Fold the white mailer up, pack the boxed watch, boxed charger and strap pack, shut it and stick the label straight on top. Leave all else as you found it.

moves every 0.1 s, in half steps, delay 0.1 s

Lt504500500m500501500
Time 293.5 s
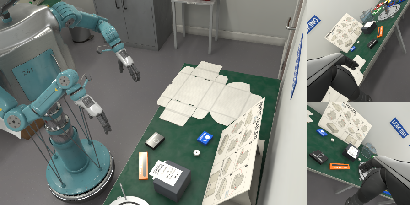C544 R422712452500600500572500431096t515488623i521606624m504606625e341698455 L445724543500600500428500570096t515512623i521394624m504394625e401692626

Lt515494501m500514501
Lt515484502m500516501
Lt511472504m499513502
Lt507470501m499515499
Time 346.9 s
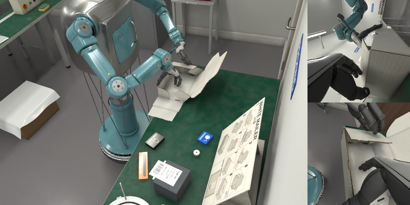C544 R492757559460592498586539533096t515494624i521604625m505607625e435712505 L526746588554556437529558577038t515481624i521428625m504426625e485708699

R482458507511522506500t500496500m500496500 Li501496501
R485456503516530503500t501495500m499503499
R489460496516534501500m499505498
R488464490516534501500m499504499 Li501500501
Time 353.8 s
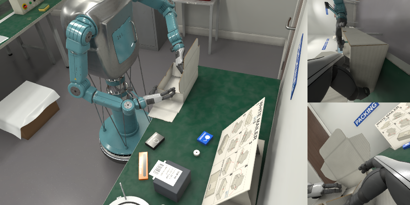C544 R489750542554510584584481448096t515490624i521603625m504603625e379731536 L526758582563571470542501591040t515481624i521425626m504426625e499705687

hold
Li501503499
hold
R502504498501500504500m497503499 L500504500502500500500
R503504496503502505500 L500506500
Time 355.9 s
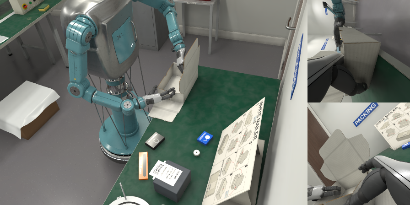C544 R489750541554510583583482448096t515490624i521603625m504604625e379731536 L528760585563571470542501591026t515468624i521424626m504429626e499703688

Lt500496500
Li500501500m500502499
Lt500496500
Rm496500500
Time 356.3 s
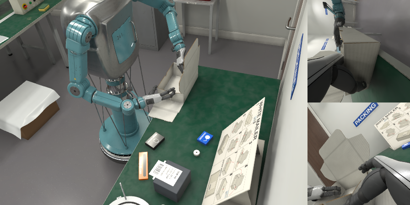C544 R489750541554510583583482448096t515490624i521603625m504604625e379731536 L528760585563571470542501591022t515463625i521423626m504428626e499703689

Lt500496500m500501500
R502498498i500501500m496502500 Lt501493497i500507499m500504499
R500484500 L504504501t502483492i500515497m501508497
R498474502499498508500m497502499 Lt503474487i500522495m501512496
R497472506490492519500m500500499
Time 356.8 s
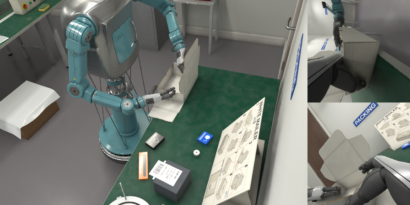C544 R489748541554511583584483448096t515490624i521604625m501605626e377730534 L528760586563572470542501591019t516461624i521425625m504429625e499703689

R496474509485488528500m503499500 L502504500502500500500
R496476509482488529500
R494476509480488529500 Li499518496
R494476509482488529500e515452405
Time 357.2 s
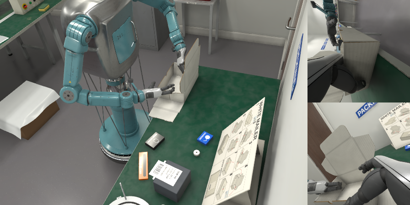C544 R488744543546527585589493455096t515490624i521604625m503605625e373724516 L528760586563572470542500591018t516461624i521426625m504430624e499703689

R498476510482488529500e520478455
R500478512482488529500e528500483
R502480511480490531500e537504488
R504482513480490531500e547506488
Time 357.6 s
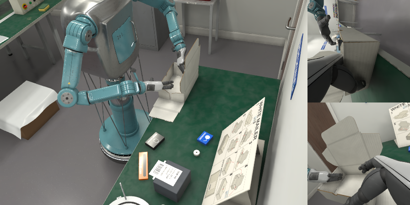C544 R486739546528548583593508464096t515490624i521604625m504604625e379718502 L528760586563572470542500591017t516461624i521426625m504430624e499703689

R503484515478488529500
R503490515477484524500
R505496515476482520500
R507502516475480516500
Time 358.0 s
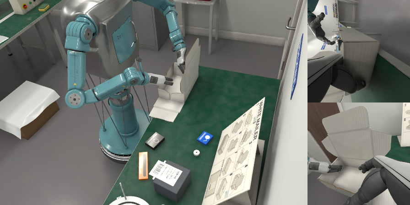C544 R486737549509565575593521470096t515490624i521604625m504604625e392718499 L529760586563572470542500591017t516461624i521427625m504430624e499703689

R507508518474478511500
R507510520472476509500
R506512521472476511500
R508512524472478511500
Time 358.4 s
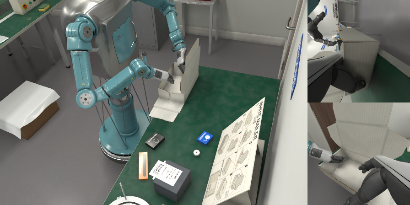C544 R487739552492579561595524481096t515490624i521604625m504604625e405718498 L528760586563572470542500591017t516461624i521427625m504430624e499703689

R510512524472478511500
R510510524472476509500
R510510524474476511500
R508510524474478511500
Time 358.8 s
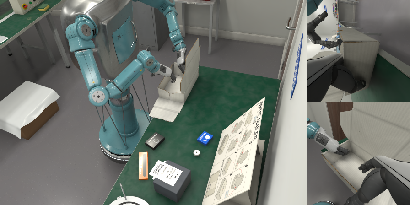C544 R488742556477588541595529491096t515490624i521604625m504604625e419717501 L529760586563572470542500591016t516460623i521428625m504431624e499703689

R508510524472478511500
R509510520472476509500 Lm500507498
R509522518476480508500
R507552516487490506500
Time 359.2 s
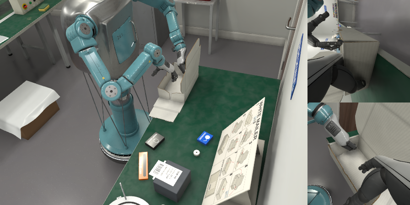C544 R489745560465592518593536501096t515490624i521604625m504604625e431715506 L529760586563572470542500591015t516460623i521428625m504431624e499703689

R508574514
R504572509
R504552503500494500500
R503526496500484502500
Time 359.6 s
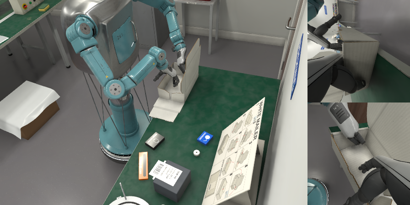C544 R490758562463592514593537502096t515490624i521604625m503603625e430718509 L529760586563572470542500591015t515460623i521429625m504431624e499703689

R500514490501476506500m501503500
R498512487501472508500m501506501
R498510487500470510500m501508501
R498510487500470510500m501510501
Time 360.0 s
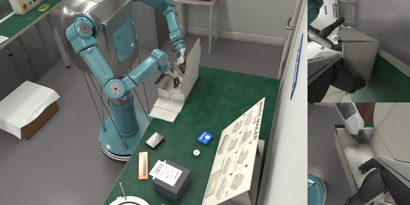C544 R492758560461592506591538518096t515490624i521604625m504598625e432715507 L529760586563572470542500591015t515460623i521429625m504431624e499703689

R500510490500476510500m500511500
R497510493499486508500t500499500m500513500
Rm499514500
R496512497m499515499
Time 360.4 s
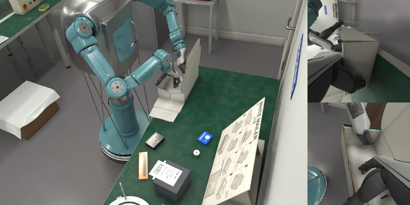C544 R492758559458591500587540530096t516489623i521604625m505599625e434714507 L529760586563572470542500591014t515460623i521429625m504431624e499703689

Rm499515499
Rm499516498 L498502498
Rm499517498 L498500498498500502500
Rt499501500m499519498 L498498498495500503500
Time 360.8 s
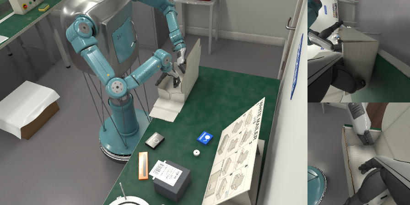C544 R492758558459591500587540530096t515489623i521604625m505599626e434714507 L529760586563572470542500591014t515460623i521429625m504432624e499703689

Rm498520497 L498496498491500504500
Rm498521497 L498494498491500504500t502475488i500515495m500507498
Rm498522497 L498490498491500504500
Rm498523496 L496488497489500504500
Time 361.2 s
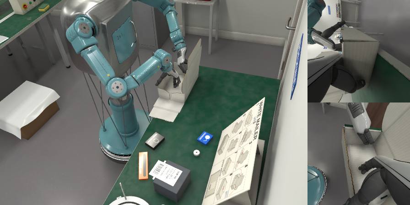C544 R492758559458591500587540530096t515490623i521604625m505599626e434714507 L529760586561572468542505591010t515457623i521432624m504433624e499702690

Lm501507498
Rm498525495 Lt502478489i499510497
Rt500499500 L496490491496502501500
Rm498526494 Lt502478489m500506498
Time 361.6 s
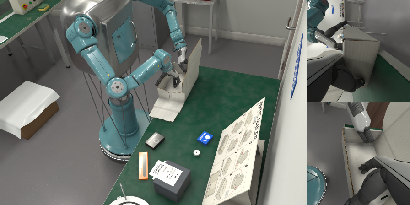C544 R492758559459591500587539530096t515490623i521604625m504599626e434714507 L529760587561572466541509591005t515456622i521436623m504435624e498702691

Rm498527494 Lt502477489
Rt500501500m498528493 Lm500506499
Rm498529493 Li500509498
Rt500502501m498529493 L496496491500502498500m500507498
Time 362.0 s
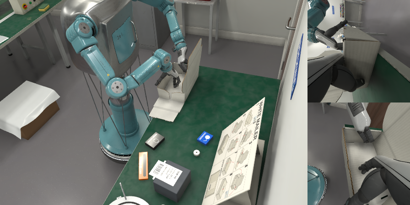C544 R492758559458591500587540530096t515489623i521604625m504600626e434714507 L529760587560572465541509591004t515455623i521437623m504435624e498702691

Rt500501500m498530492 L494508489511502494500t502476488i500510497m500508497
L494516489516502493500
L494518491511502496500
Rt500499500 L495522493m500506498
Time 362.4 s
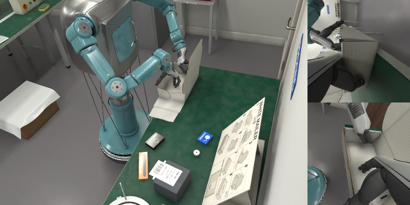C544 R491757559459591500587539530096t515490623i521604625m504606625e434713507 L529760587563572470542502591004t514456623i521437623m504437624e499703689

Rm499522494 L495526493t505475488i499511497m500507498
Rm499520495 L497528495
Rm499517496 L497532495
Rm500515496 L499534496
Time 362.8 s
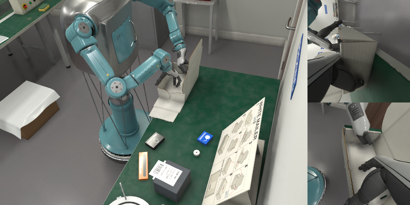C544 R492757559460592500587538530096t515489623i521604625m503612623e434714507 L529761586563572471542501591004t512456623i520438624m503437624e499703689

Rm500512497
Rm501510498
Rm501506500
Rm502503501
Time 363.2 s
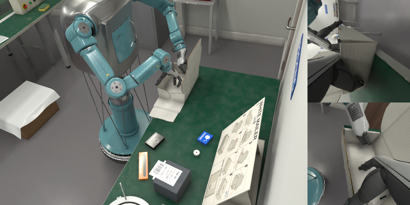C544 R492757559461592500588538530096t515489623i521604625m502616622e434714506 L529761586562572471541501591004t511456623i520438624m503437624e499703688

Rt500505501i500499500m502498502 Lt506478490i501509497m501505498
R490506498t500511501i500493500m502486502 Lt503490497i500504499m500502499
R486490499t500503501i500489500m501480502 L499528496t500501500i500499500m500499500
R484462499498500500500i500491499 L499526496
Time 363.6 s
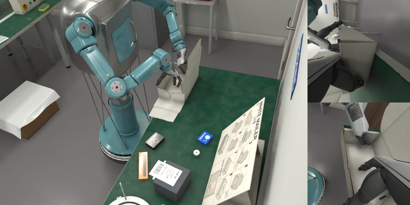C544 R491757559459591500587539530093t516496625i521598626m504609624e434714506 L528762586562573471541501591005t510458623i520438624m504437624e499703688

R486432497496500479500i500490500m500488501 L500518498t501500499i500497500m500498500
R486434489494500468500i500488500m500489500 L498480502504500501500t501499499i500497500m500497500
R485450481492500466500t500499500i500488500m500488500 L494436501506500509500t502502499i500495500m500495500
R484468477492500464500i500489500m500488500 L489404492507500518500t503518500i500488501m500489501
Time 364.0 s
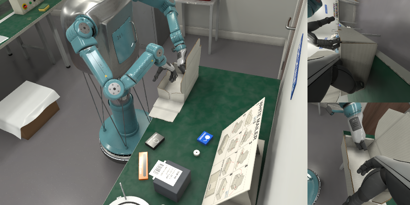C544 R489746557474597496592526529079t515493624i521584626m504589625e429712500 L528759586559576473541500591010t511460623i520435624m504435624e502699689

R482480478494498464500i500495500m500488500 L482404487510500524500t504521501i501489502m500491501
R484488477494498464500i500495500m500495500 L476432467513498529500t503515501i501493501m500495501
R485490473492500464500m500495500 L471466446514496533500t502505501i501499501m501501501
R483494470492500464500t500509502i500494499m500498499 L471492436516496535500i500502500
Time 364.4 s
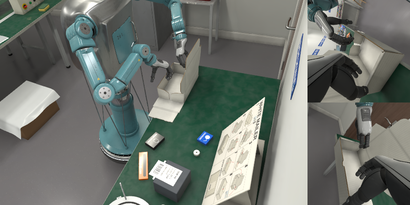C544 R486741552501600491596502528070t515492624i521575625m504578625e416712494 L523743582544588480540500591039t514479624i521424625m504426625e511692681

R479496470492500464500t500501500i501499500m500499500 L472504440516496535500i500503500
R477498469493500462500t500505500m500498500e416484470 L478528451514498535500i500503500
R475500469493500462500t500508499 L486552463514498533500
R472504466493500462500t500510499i500501500 L494570477511500528500
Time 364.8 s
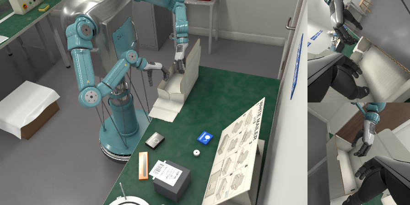C544 R483740545527595486593478529062t515497625i521573625m504575625e399709488 L517747571520598492538500592036t515479625i521427625m504428626e514695666

R466508463492500464500t500509499 L498578487508500522500
R461512460492500464500t500511500 L501576496506500513500
R457516458493500462500t500513500 L500564498
R458524462491498462500t500508500i500496499m500497499 L500540500
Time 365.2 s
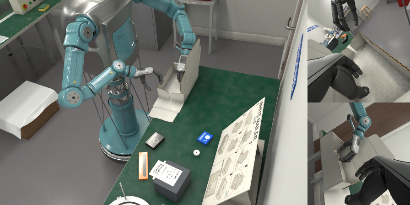C544 R476741537551584481584455530049t515511624i521574625m504574625e378702486 L516762568506600498538500592036t515479625i521428625m504428626e511700659

R461530470491498462500t501516498i499488498m500494499
R471540482493500462500t500502500i500501500m500501500 L499518504
R479546492493500462500t499501500m500503501
R486552501490500464500 Li500498501
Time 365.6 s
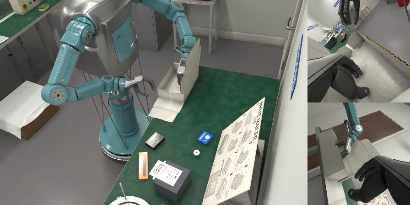C544 R469748532572566477569436534034t516522624i521569625m504572625e366702492 L516763568506600497538500592036t515480624i521429625m504428626e511701659

R490558510491500462500m500501500
R491560517493498462500 Li501497501
R493560517494498464500 Lt501498500
R496542511496498475500 Li501496501
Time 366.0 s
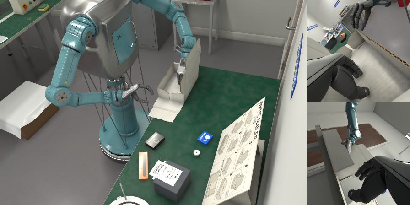C544 R467759534587543475550422539039t515520624i521574625m504574625e370714501 L516763568506600497538500592036t515480625i521430625m504428626e511701659

R499518506
Lt500498500i500495501
Lt500497499i500495500
hold
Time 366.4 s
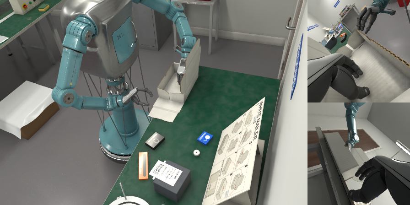C544 R467762535590535475543419540039t515520624i521574625m504574625e371716503 L516763568506600497538500592036t515479624i521429625m504428626e511701659

Li500495501
hold
R502500498 Lt500497500i500495501
hold
Li501494501
R502500498
L500516502t501498501
hold
R507506497
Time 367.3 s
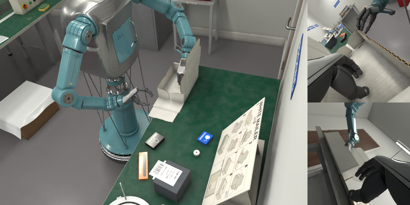C544 R467762535590536475543419540039t515520624i521574625m504574625e371716503 L516763568506600497538500592035t515478624i521428625m504428626e511701659

R523516494 Li500494501
R536520490500502500500 Lt500499500
R539514487
R535506484
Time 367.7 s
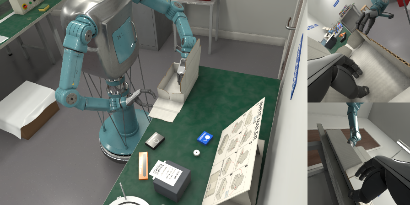C544 R473765533590535474543419539039t515520624i521574625m504574625e376719505 L516763568506600498538500592035t515478625i521428625m504428626e511701659

R533500484 Li500494502
R529494487 Lt500500499
R516484491
R505472495
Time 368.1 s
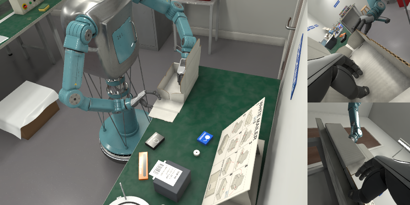C544 R478764531590536474544419539039t515520624i521574625m504574625e378719504 L516763568506600497538501592034t515478624i521429626m504428626e511701659

R502468498 Lt500501500
R508462501 Li500492501
R513454508 Li500491501
R517448517498500500500
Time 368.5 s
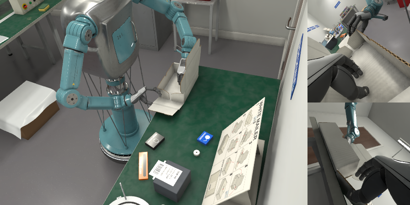C544 R479756531590536474544419539042t516517624i521574625m504574625e376716501 L516763568506600496538501592034t515478624i521430626m504428626e511701659

R523452529495500503500t499504500 Li501490501
R528460538493500507500 Lt500501501
R530470546487500514500t499506500
R526470545482500519500
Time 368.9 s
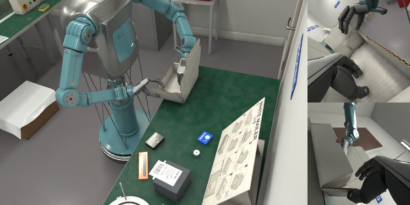C544 R484747538587539471549424544042t515517625i521574625m504574625e375718504 L516763568506600497538501592034t516477624i521429625m504428626e511701659

R515454527485500518500 Li500490501
R508440514490498510500t501505499 Lt499503501
R506438511500498500500
R511452520508500489500
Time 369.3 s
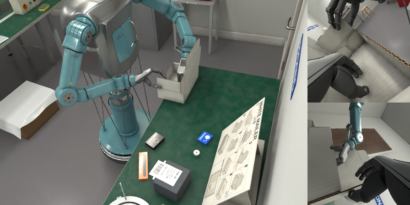C544 R486736543584544469554431549038t514521624i521574625m504574625e371719508 L516763568506600497538501592035t515477625i521427626m504428626e511701659

R518484536515502482500t501502500 Lt499503500
R520516544522502478500 Lt499504500
R517540542525500474500t502502500
R513544531520498477500t504502500
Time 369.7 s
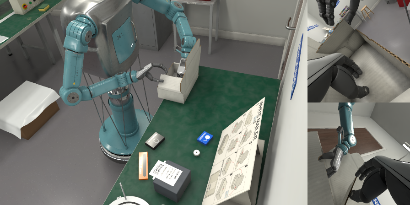C544 R490737551590534473543418538038t512521624i521574625m504574625e377724514 L516763568506600497538501592035t515478624i521427625m504428626e511701659

R507528518512498488500
R498502498505496497500t505499500 Lt499504500
R483472468500492502500t505498500
R468462441500490502500t503496501
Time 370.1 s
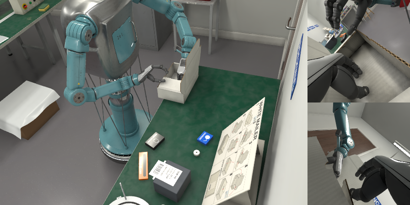C544 R489737551592531478537414535035t516524624i521574625m504574625e379723511 L516763568506600496538501592036t515479624i521427625m504428626e511701659

R457482425502486502500t502495501 Li501493501
R449508422501486504500
R440520428499486504500t500497500
R429524442500486502500
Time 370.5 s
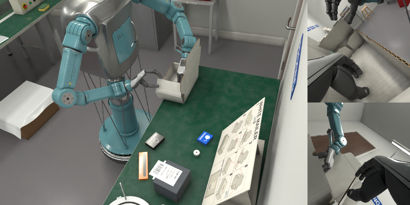C544 R478736536593534487536415538039t517520625i521574625m504574625e373708494 L516763568506600496538501592037t515480624i521427625m504428626e511701659

R418526457502488502500t499499500
R426520472502490502500t498500500
R460512487500494502500t498501500 Li501493501
R489504496
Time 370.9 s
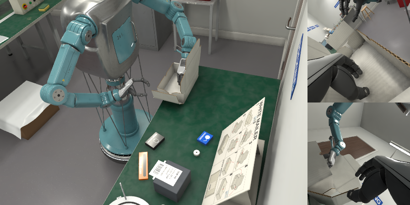C544 R464740530593535495534415540040t516519624i521574625m504574625e369697487 L516763568506600496538501592037t515480624i521427625m504428626e511701659

Lt499502501
Li500494501
R502502498 Lt499501501
R493516480507492497500
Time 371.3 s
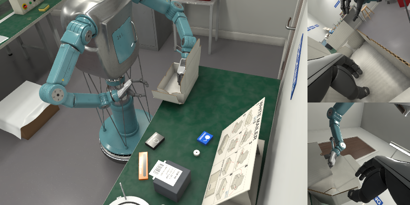C544 R464740530593535494534415541040t515520624i521574625m504574625e369697487 L516763568506600497538501592037t515479625i521427625m504428626e511701659

R484530456514482492500
R498536443516476491500 Lt500502500
R527532442516478493500
R560526448511484494500 Li501495500
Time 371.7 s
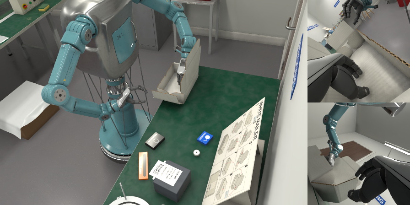C544 R464746520595529511524410536040t515520624i521574625m504574625e374699485 L516763568506600497538501592037t515479625i521427626m504428626e511701659

R579520456507492497500e560534503 Lt500501500
R589518459504496499500e576526498
R588518461504496499500e586520497
R584520487504496499500e585520503 Li500496501
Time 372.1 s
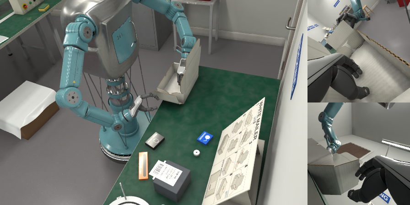C544 R482750512595526518519408533039t515520624i521574625m504574625e389705486 L516763568506600497538500592037t515479624i521427625m504428626e511701659

R576524518e574526516
R561524546
R546522561500500502500
R529504554491500506500 Lt500500501i500496501
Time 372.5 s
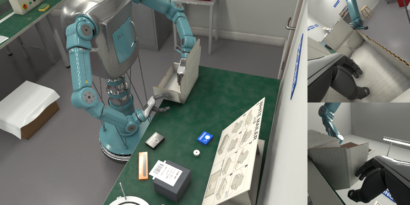C544 R495754519595525519518407532039t515520624i521574625m504574625e402711490 L516763568506600497538500592037t515479624i521427625m504428626e511701659

R520480536481500513500
R515470527475500516500i500497500 Li500497501
R515470527473500515500
R513476527473500515500
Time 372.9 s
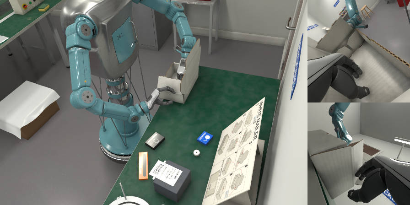C544 R498750526592537514527416547039t515520624i521573625m504574625e399706486 L516763568506600497538500592037t515479625i521427625m504428626e511701659

R512484525472500517500 Lt500500499
R512490523472498517500i500501501
R514492523472498517500
R514494523471500515500i501502501
